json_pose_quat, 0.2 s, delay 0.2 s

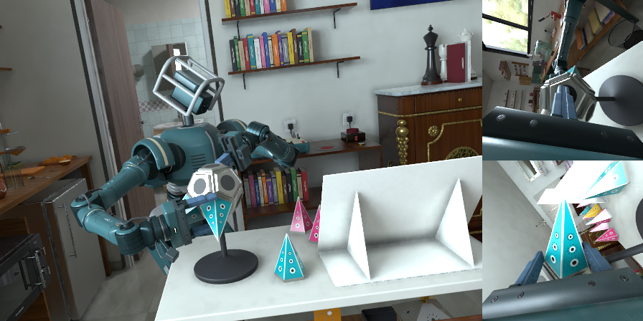R 543 -379 195, 46 88 10, -21 22 -95, 74. L 442 -268 267, -2 -94 -33, 0 33 -94, 0. Base. Camera 1257 -994 512, -68 70 -21, 73 67 -12
{"right": {"position": [0.543, -0.379, 0.195], "rotation": [0.738, -0.622, 0.252, -0.069], "gripper": 0.074}, "left": {"position": [0.442, -0.268, 0.267], "rotation": [0.006, -0.007, -0.815, 0.579], "gripper": 0.000}, "base": [0.000, 0.000, 0.000]}

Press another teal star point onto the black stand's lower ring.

{"right": {"position": [0.547, -0.381, 0.191], "rotation": [0.744, -0.624, 0.233, -0.054], "gripper": 0.065}, "left": {"position": [0.432, -0.258, 0.274], "rotation": [-0.001, -0.003, -0.815, 0.579]}}
